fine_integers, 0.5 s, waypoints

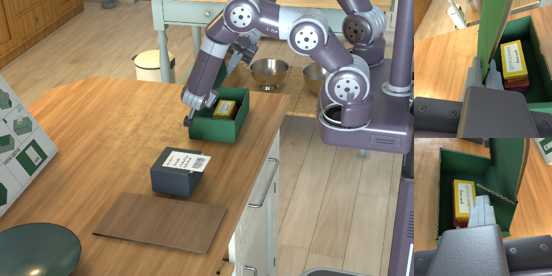R 468 -126 148, 22 87 -45, 88 3 48, 0. L 495 33 154, 21 -90 -39, -87 2 -49, 8. Base. Camera -78 1601 983, 30 -81 -51, -95 -31 -5
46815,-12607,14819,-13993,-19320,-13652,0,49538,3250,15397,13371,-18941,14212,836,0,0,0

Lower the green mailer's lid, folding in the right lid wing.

45009,-12711,11840,-12319,-21247,-16926,28,47362,3175,13279,11573,-21129,17004,42,7,0,0
